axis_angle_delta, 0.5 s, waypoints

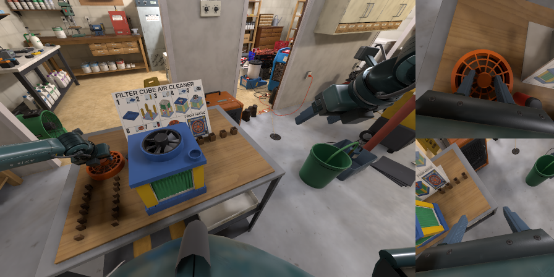R 421 -316 330, 54 0 -84, -2 -100 -1, 80. L 562 419 59, 47 17 -87, 34 -94 0, 43. Base. Head -4 41. Camera 113 -6 549, 75 -5 -66, -7 -100 0

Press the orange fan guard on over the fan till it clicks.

right position: 0.0 0.0 0.0
left position: 0.0 0.0 0.5; gripper: 0.0
base: 0.0 0.0 0.0
